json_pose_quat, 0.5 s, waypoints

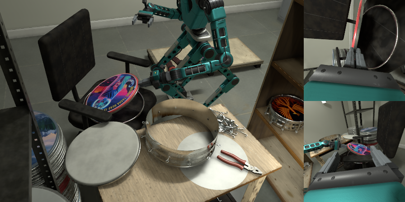R 378 -72 779, 53 84 -7, 85 -53 2, 94. L 494 334 615, 85 -35 -39, -37 13 -92, 8. Camera 852 1585 1628, -24 -71 -66, -95 30 3
{"right": {"position": [0.378, -0.072, 0.779], "rotation": [0.324, -0.637, -0.359, -0.600], "gripper": 0.094}, "left": {"position": [0.494, 0.334, 0.615], "rotation": [0.300, -0.471, 0.689, -0.461], "gripper": 0.008}}

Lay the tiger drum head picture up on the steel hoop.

{"left": {"position": [0.465, 0.345, 0.531], "rotation": [0.356, -0.431, 0.634, -0.535], "gripper": 0.000}}
